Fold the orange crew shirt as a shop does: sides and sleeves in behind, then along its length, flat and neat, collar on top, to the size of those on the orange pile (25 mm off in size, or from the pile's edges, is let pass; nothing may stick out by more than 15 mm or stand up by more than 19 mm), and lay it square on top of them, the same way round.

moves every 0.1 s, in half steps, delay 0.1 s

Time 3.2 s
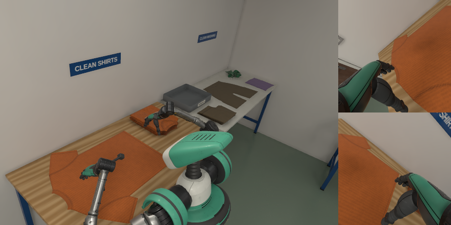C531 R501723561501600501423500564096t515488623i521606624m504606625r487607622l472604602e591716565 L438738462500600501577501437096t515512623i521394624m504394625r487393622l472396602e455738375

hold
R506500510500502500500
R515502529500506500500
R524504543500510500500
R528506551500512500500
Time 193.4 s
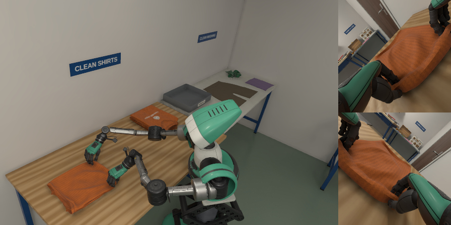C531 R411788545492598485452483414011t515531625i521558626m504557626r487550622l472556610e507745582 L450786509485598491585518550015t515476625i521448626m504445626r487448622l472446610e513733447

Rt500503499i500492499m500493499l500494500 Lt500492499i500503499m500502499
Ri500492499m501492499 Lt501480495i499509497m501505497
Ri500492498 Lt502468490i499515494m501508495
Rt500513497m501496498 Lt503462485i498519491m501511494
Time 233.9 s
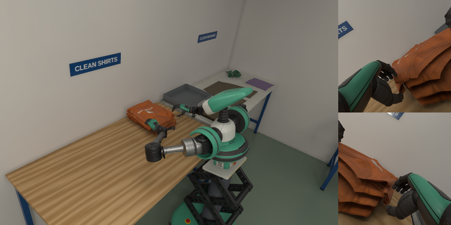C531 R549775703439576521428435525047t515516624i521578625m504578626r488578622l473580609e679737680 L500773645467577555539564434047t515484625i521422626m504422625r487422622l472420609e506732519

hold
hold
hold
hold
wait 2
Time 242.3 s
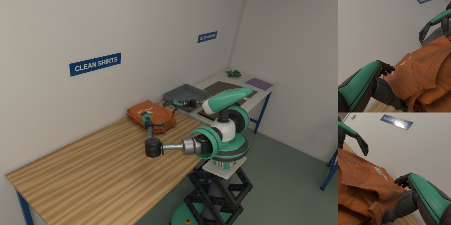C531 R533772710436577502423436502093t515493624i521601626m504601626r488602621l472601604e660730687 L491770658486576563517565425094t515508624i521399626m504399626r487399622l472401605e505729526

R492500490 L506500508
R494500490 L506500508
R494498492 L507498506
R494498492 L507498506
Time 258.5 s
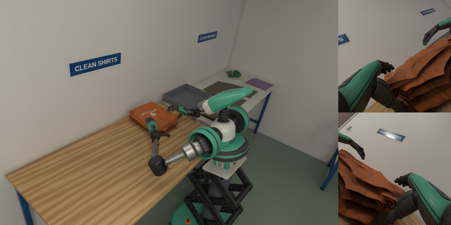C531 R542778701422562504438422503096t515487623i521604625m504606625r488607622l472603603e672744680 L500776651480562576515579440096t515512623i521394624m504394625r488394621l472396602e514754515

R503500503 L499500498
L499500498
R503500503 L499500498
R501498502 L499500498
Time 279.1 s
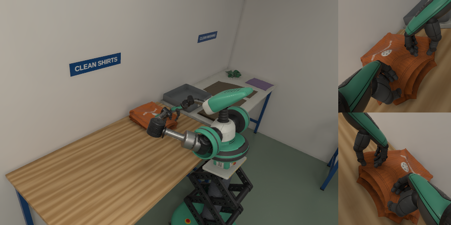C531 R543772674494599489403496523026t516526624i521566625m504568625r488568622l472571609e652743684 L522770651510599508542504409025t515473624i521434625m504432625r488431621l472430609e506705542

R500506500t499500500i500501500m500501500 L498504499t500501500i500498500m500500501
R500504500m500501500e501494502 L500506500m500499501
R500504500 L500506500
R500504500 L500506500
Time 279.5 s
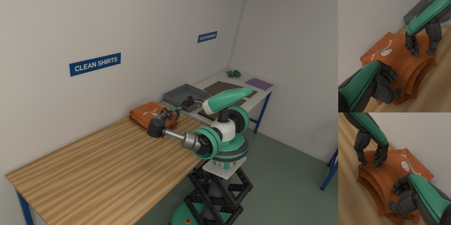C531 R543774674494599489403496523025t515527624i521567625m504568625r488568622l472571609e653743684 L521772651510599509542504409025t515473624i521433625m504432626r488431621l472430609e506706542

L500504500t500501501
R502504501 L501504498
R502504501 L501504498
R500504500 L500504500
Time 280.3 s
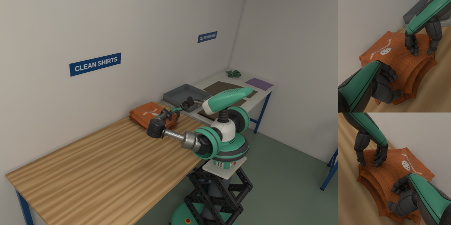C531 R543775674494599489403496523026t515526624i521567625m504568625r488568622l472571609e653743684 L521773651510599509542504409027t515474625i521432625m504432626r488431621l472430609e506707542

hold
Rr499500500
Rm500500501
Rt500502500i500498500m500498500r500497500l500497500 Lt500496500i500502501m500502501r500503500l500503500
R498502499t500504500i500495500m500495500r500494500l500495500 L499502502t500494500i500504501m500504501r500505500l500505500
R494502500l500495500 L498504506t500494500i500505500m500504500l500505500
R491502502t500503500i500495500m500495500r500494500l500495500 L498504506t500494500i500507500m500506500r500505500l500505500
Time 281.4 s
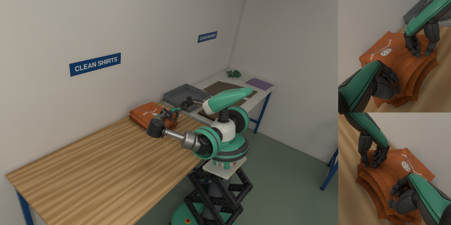C531 R541775675494599489403496523012t515532624i521558625m504559625r487558622l472561609e651743684 L521773652509599509542504409008t515464625i521442626m504440625r487440622l472439609e506707543

R493502502i500495500m500496501r500494499l500495500 L498504506t500494499i500508499m500505500r500505500l501505500
R496500501t500504500i500494500m500496501r500494500l500495500 L499504504t500493500i500508498m500505500r500505500l501505500
Rt500504500i500494499m500496500r500495500l501495500 Lt500494500m500505500r500505500l500505500
Rt500504500i500494498m500495500r500495500l501495500 Lt500494499m500505500r500505500l500505500
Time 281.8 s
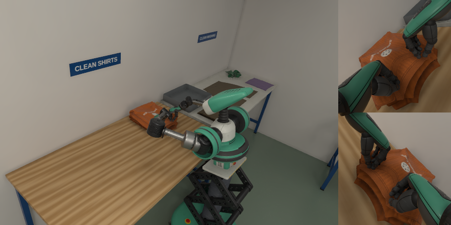C531 R540775675494599489403496523002t515536624i521552626m504554625r487551622l472554609e650744684 L520773653509599509542504409000t515459626i521449626m504446625r487446622l473446609e506707545

Rt500504500i500496499m500495500l500495500 Lt500494499m500506500r500506500l500505500
Rt500505500m500495500 Lt501494498i500503499m500503499r500505500
Rt500506500m500495500 Lt502482494i499509497m500503498
Rt500507499m500499499 Lt503471488i498515493m501505496
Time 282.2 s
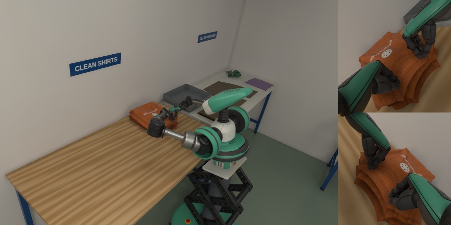C531 R540775675493599489403496523000t515538625i521549625m504550626r487547622l472549609e650744684 L520773654509599509542504409000t514458626i522449626m504450625r487452622l472451609e506707545

Rt500509499 Lt505464483i497520491m501507496
Rt501510497i499496498m500496498
Rt502520492i498490496m501492497
Rt503530485i498484492m501489495 Lm501508496
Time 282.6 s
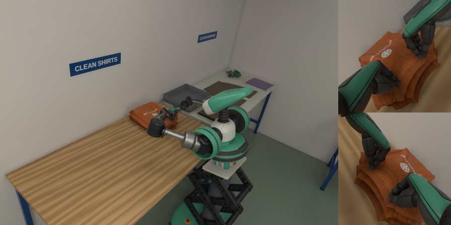C531 R540775675493599489403496523000t515540626i521550625m503551626r487547622l472549609e650744684 L520773653509599509542504409000t513453624i522450625m504450625r487452622l472452609e506707545

Rt504533483i498481491m502488494
Rt504531484 L501500498500500500500
L501496498499500502500
Rm497492496 L501492498501500504500
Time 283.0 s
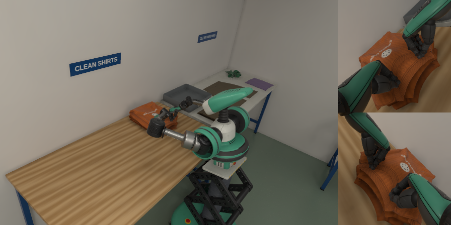C531 R540775675494599489403496523000t516545624i522551626m508547625r487547622l472549609e650744684 L520773653509599509542504409000t513453624i522450626m504450625r487453622l472452609e506707545

L502488499503502505500
L502488499503502505500
L502488499
L502492499501500502500
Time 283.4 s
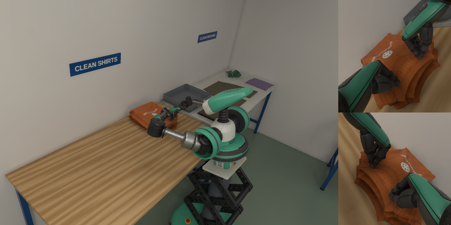C531 R540775675494599489403496523000t514546623i522551626m503544624r487546621l472549609e650744684 L520771653506599510541507409000t513453624i522450626m504449625r487453622l472452609e506706544

hold
hold
Lt502503500i499500500m499500500r500496500l500496500
Lt501505499i500499500m499499500
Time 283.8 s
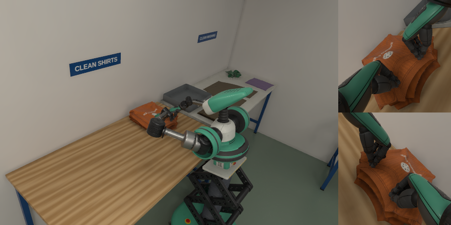C531 R540775675494599489403496523000t514546623i522551626m503544624r487546621l472549609e650744684 L521771653505599510541507409000t513453624i522450626m504449625r487453622l472451609e506706543

Li500498500l500496500
L501500498499500502500t500507500i501495501m499494501r500494500l499494500
L503498497t500513500i501488501m500489501r500490500l499491500
L505498495501500502500t500517500i500482501m501487500r501487500l501487500
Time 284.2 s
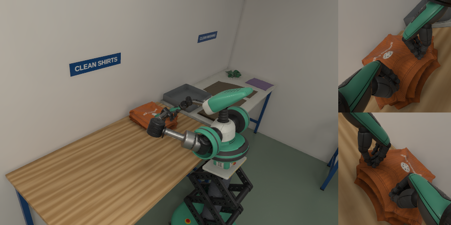C531 R540775675494599489403496523000t514546623i522551626m503544624r487546621l472549609e650744684 L521771653504599510541508409000t514461624i522445627m503446626r487446622l472445609e506706543

L506498493501500502500t501513500i499489499m501489500r501491499l500489500
L504500493501500504500t501507500i499494499m500492500r500491500l500492500
L503498495i499499499m500496500l500494500
L505498495501500502500t501500500
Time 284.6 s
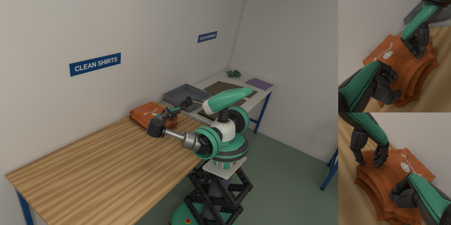C531 R540775675494599489403496523000t514546623i522551626m503544624r487546621l472549609e650744684 L521771652502599511541509409028t515475624i522432626m504432626r488433621l472432609e506706543

L505498495501500502500
L503500495r500499500e501492496
hold
L503502497
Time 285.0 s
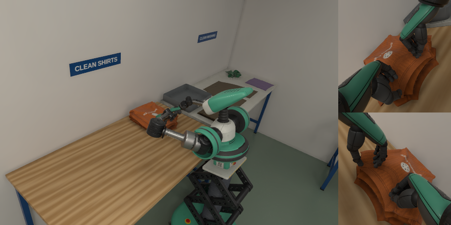C531 R540775675494599489403496523000t514546623i522551626m503544624r487546621l472549609e650744684 L522770651501599512540510409029t515475624i521431626m504432626r487431622l472429609e506705542

L503508497
L502510499
R500500500 L500510500
L500508500
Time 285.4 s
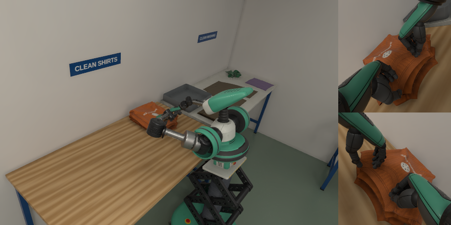C531 R540775675494599489403496523000t514546623i522551626m503544624r487546621l472549609e650743684 L523772650501599512540510409029t515475624i521431626m504432626r487430622l472429609e506705542

L500508500
L500506500
L500506500
hold
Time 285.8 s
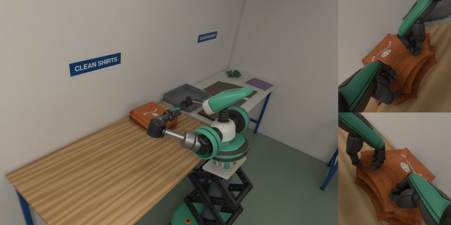C531 R540775675494599489403496523000t514546623i522551626m503544624r487546621l472549609e650743684 L523773650501599512540510409029t515475624i521431626m504431626r487430622l472429609e506706542

hold
R500498500 L500498500
R502494501502500501500 L498494499
R502488501 L498490501501498498500
R502486501503500503500 L498486501499498498500
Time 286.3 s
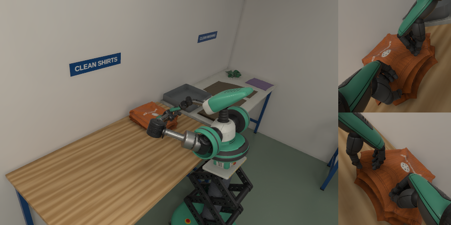C531 R540775675494599489403496523000t514546623i522551626m503544624r487546622l472549609e650743684 L522773650501599512540510409029t515475624i521431626m504431626r487430622l472429609e506706542

R502488501m502495497 L498488501499498498500
R502492501501500502500 L499490502
L499494502
Rt500501500i499495499m499504501r500503500l500501500
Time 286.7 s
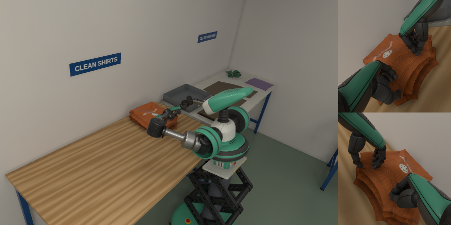C531 R540773675492599491403494523000t515546623i522551626m505545624r487546622l472549609e651743684 L522771651502599511542509410029t515475624i521431626m504431626r487430622l472429609e506705542

Rt500502499i499496498r500505500l500504500
R500498500r500504500
Rt500501500i499497499m500503501
Rt500501499i499499499
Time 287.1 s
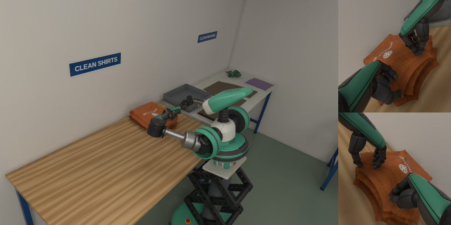C531 R540773675492599491403494523000t515543624i522551626m504546624r487550621l472552609e651743684 L522771651502599511542509410029t515475624i521431626m504431626r487430622l472429609e506705542

Rt500501500m500503501
Rt500502499i500501500
Ri500501500
hold
Rm500499500
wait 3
Ri501501500
hold
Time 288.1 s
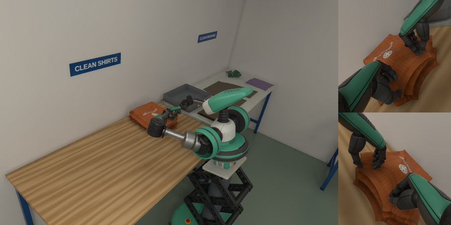C531 R540772675492599491403494523000t514540625i522549625m504549625r487551622l472553609e651743684 L522771651502599511542509410029t515475624i521431626m504431626r488430622l472429609e506705542

Rt501503499
Rt501502499i500502501
hold
Rt501503499i500502500
Rt501505498i500499499m500500499
hold
Rt501504499i500501500
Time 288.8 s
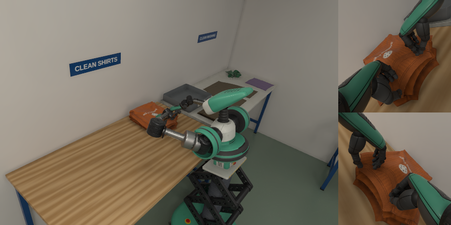C531 R540772675492599491403494523000t514540624i521549625m504549625r487551622l472553609e651743684 L522771651502599511542509410029t515475624i521431626m504431626r487430622l472429609e506705542

Rt501505499i500501500
Lt500502501i500498500m500498500r500498500l500498500
Rt501498500i501506501m500506501r500506501l499506501 Lt500508501i500492500m500492500r500492500l500492500
Rt501484501i502519503m500517503r500514501l498516502 Lt500510500i500490500m500490500r500490500l500490500
Rt500473500i502528501m500527500r500523501l499525500 L499500502
R501500498502500501500t500477500i500527500m500521500r500523499l501521499 L499500504
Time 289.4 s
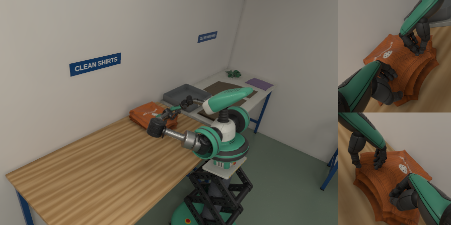C531 R540772675492599491403494523003t514536625i522553626m504557626r487557622l471560611e651743684 L522771651502599511542509410042t515482625i521424626m504425626r487423622l472422609e506705542

Rm500513499 L498500506
Ri499508498l502506499 L498500506
R501500498501502502500t501499500i499502499 L498500506
L498500506
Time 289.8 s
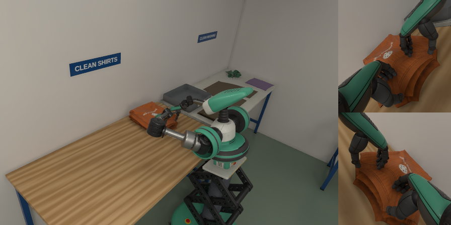C531 R540772675491599492403494523050t514514625i522579626m504579626r487580621l472581610e651743684 L522771652502599511542509410049t515485624i521421626m504421626r487420622l472419609e506705543

R499502498t501501500 L498500506
R498502499502500501500 L497502503
L497502503
R501500498 L497502503
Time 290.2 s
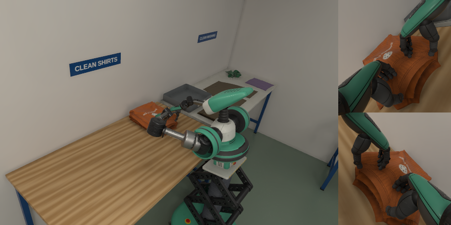C531 R540773675490599493403492523050t515514625i521580626m504579626r487580621l473582609e651743684 L521771653502599511542509409049t515485624i521421626m504421626r487420622l472419609e506706544

R501500498 L499500504
R500502500501500502500 L499502502
R500502500
R500502500 L500504500
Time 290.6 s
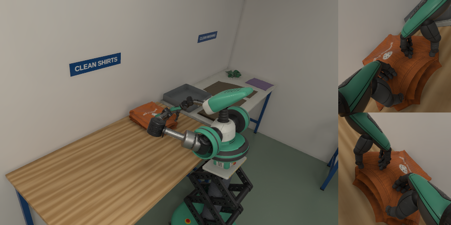C531 R540773675490599493403491523050t515514624i521580626m504579626r487580621l473582609e651743684 L521772654502599511542509410049t515485624i521421626m504421626r487420622l472419609e507706545

R500504500 L500504500
L500504500
R500504500 L500504500
R500504500 L500504500
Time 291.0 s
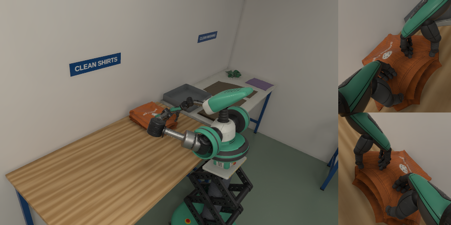C531 R540774675489599494403491523050t515514624i521580626m504579626r487580621l473582609e652743684 L521772654502599511542509410049t515485624i521421626m504421626r487420622l472419609e506706545

R501504498 L500506500
R501504498
L501504498
hold
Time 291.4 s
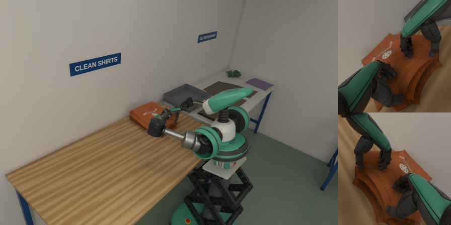C531 R540775675489599494403491523050t515515624i521580626m504579626r487580621l473582609e652744684 L521773654502599511542509410049t515486624i521421626m504421626r487420622l472419609e506707545

R500502500
L500504500m501499499
Rt500499500
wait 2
R498502501t500505500i500495500m500494500r500495500l500495500 L499504502502500501500t500495501i500505500m500504501r500505500l500504500
R496504501499500502500 L499504504504500501500
R493504502i500495500m500494500r500495500 L497504505506500502500t500495500i500506500m499504501r500505500l500504500
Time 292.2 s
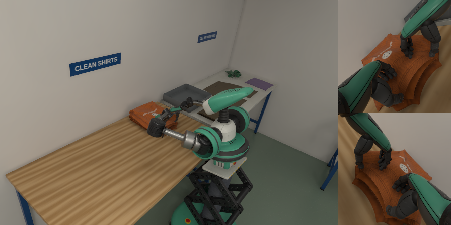C531 R540775675489599494403491523047t515515624i521577626m504576626r487578621l473579609e652744684 L521773654502599512542510410047t515485625i521423626m505422625r487423622l472421609e506707545

R493504502501500504500t500505500i500494500m500494500r500495500l500495500 L496506507t500494500i500507500m499505500r500505500l500504500
R491504504i500494500m500494500r500495500 L494508507504500501500i500506500m500506500r500505500l500504500
R491504504501500504500t501505500i500494500m500494500r500495500l500495500 L494508507504500501500t500499500i500507500m500506500r500505500l500505500
R491504504501500504500t501506500i500494500m500494500r500495500l500495500 L494508507505500503500i500507500m500506500r500505500l500505500
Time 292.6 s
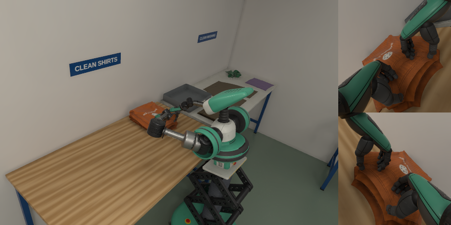C531 R539775675487599494403489523037t515518625i521570626m504569626r487571621l473574609e651744684 L520773655501599514541512410040t514485625i521431626m504429626r488429622l472426609e506708545

R493504502501500504500t500506500i500494500m500494500r500495500l500495500 L494508509505500503500i500507499m500506499r500505500l500505500e499502502
R493506502502500507500t500507500i500494500m500493500r500495500l500495500 L496510509505500503500i500507499m500506499r500505500l500505500e499502502
R493506504502500507500t500507499i500494499m500493499r500495500l500495500 L494510509507500504500t501497500i500506500m500505500r500505500l500505500
R493506504502500507500t500503499i500494499m500493499r500495500l500495500 L494510507509500504500t501496499m500504500r500505500l500505500
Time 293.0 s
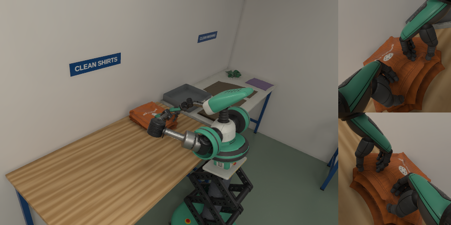C531 R538775675484599495404485523026t515521625i521563626m504562626r487565621l472567609e651745684 L520772656500599517541515410037t514490625i521440625m504436625r488435622l472432609e506707546

R490506506502500509500i500495500m500493499r500495500l500495500 L494512507510500503500i500505500m500504500r500505500l500506500
R493506504502500509500m500494500r500495500l500495500 L494514507509500504500t500495500i500506500m500505500r500505500l500506500
R493506504501500511500i500496500m500494500r500495500l500495500 L494514507511500505500i500506500m500505500r500505500l500506500
R493508504502500509500i500495500m500494500r500495500l500495500 L494516509i500506499m500505500r500505500l500506500
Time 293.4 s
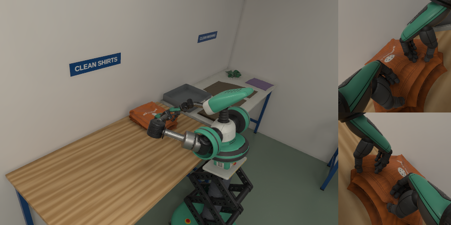C531 R536774675479598496405480522019t515521624i521557625m504555626r487559621l472561609e653746683 L520772657497598522541521411036t514495624i521446626m504442625r487441622l472440609e506709545

R493508504502500507500i500495500m500493499r500495500l500495500 L492518508i500506498m500505500r500506500l501506500
R493510504i500495500r500495500l500494500 Lt501492500m500505500r500506500l501506500
Ri500494499r500495500l500494500 Lm500505500r500506500l500506500
Rt500504500i500497499r500494500l500494500 Li500501500m500505500r500506500l500505500
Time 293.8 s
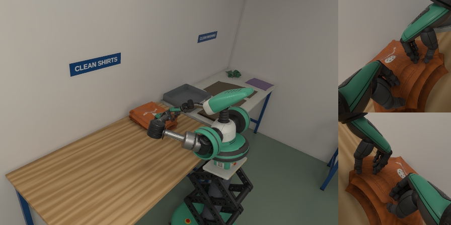C531 R535774676475597497406476522014t515521624i521551626m504549626r487552622l472554609e654746683 L519772658497597523541522411031t514496624i521453624m504448625r487448622l473447610e506709545

Rt501516497i499494497m501495498 Lm500505500
Rt502528493i498489495m501492496 L494518507t502477499i499503499m500503499
Rt503534488i498487493m501490495 Lt503464495i498510496m501505497
Rm501491495 Lt504455490i498515493m501508495
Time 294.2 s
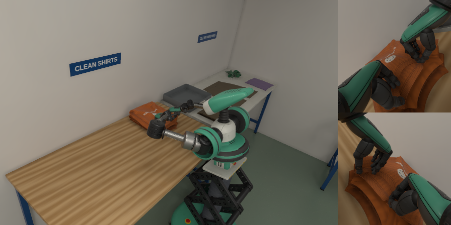C531 R535775676475597497406476522000t516534622i520541622m504546625r487547622l472549609e654747683 L519772658497597523541522411020t515489624i521455624m504453625r487453622l472451610e506709545

Rt503525490i499489494 Lt503466490m501508496
Li499511494r500499500
Lt502479493m500503499
L498504499502500501500
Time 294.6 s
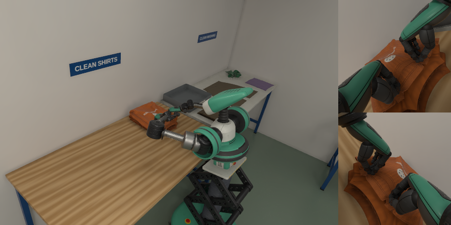C531 R535775676474597497406476522000t516536622i521544623m506547625r487547622l472549609e654747683 L519774659496597524541524412000t515465621i521457623m505460621r488455621l472451610e506711545

Lt503480492
Lt503479492
R500502500 L500500500
R500498500498500499500 L499496502
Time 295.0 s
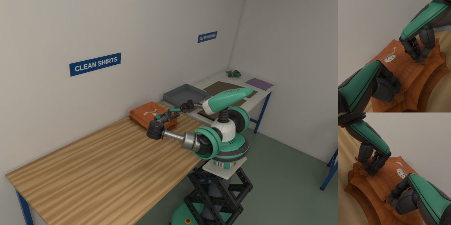C531 R535775676474597497406476522000t516536622i521544623m506547625r487547622l472549609e654747683 L519774658496597525540524412000t515463622i521456623m505460622r488455621l472451610e506711544

R500492500 L498492501501500498500
R498488501498500501500 L498486501
R498482501 L498482501501500498500
R497480503 L497480503
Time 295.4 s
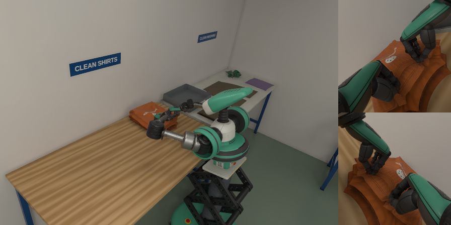C531 R535773676474597496406476523000t516536622i521544624m506547625r487547622l472549609e654746683 L518772659497597525541524412000t516463622i521455624m505460622r488454621l472451610e506710544

R495478503 L495480503501500498500
R493478504498500499500 L495480505e502484499
R492480506 L492478506
R492480508 L492478508i498511494m500498499r500496500l500496500
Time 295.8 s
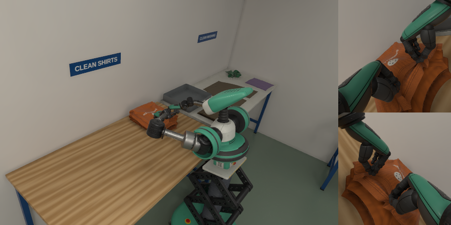C531 R534769677474597495406476523000t516537622i521544624m506547625r487547622l472549609e652745684 L517768660498597525541524412000t516463622i521455624m505460622r488453621l472451610e506708544

R492482508 L492482508
R489482510 L490484508
R489486510 L490486508502500501500t501489496i499509496m500498501
R490488508 L490486508t500499499i500504498m500496502
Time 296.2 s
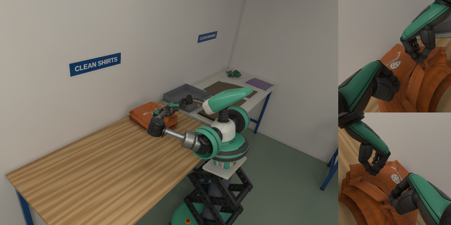C531 R532765679474597495406476523000t516537622i521544624m506547625r487547622l472549609e650744684 L515764661498597525541524412000t516461621i521453624m505457621r488450621l472447610e506706545

R493492504 L495490505t499507501i500499500m500494503
R497496503 Lt499509502i499498501
R500498500 L500500500
Lt501493498i499505498m500502499
